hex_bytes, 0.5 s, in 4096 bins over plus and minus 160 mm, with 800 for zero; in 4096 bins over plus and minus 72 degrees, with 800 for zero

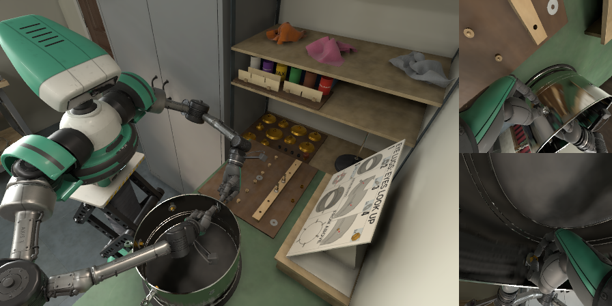R -49 717 498, 51 0 86, -25 96 14, 1, tips 18 34 106, 18 58 108, 7 43 65, -10 41 58, -21 41 52. L -22 719 536, -51 0 -86, -18 -98 10, 0, tips 16 -40 125, 18 -54 126, 7 -45 63, -10 -43 56, -22 -41 51. Base. Camera 833, 0 68 73, 100 0 0

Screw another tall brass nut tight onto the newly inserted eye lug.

7F57EB7FB806800A9AFEC80080080080080080080081A7E28028207E67F680C7EB80E8128097FD805D05FEE800800800800800800800800800800800800800800800800800800
